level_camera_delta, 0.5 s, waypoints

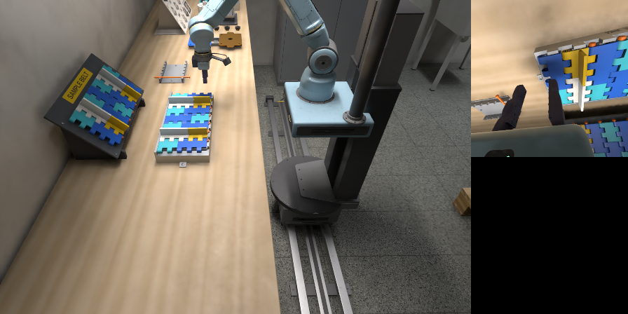R -126 618 1113, 0 100 0, 1 0 -100, 39. Base. Camera 738, -1 68 73, 100 1 0

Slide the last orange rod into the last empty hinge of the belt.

R434500622 B500500500
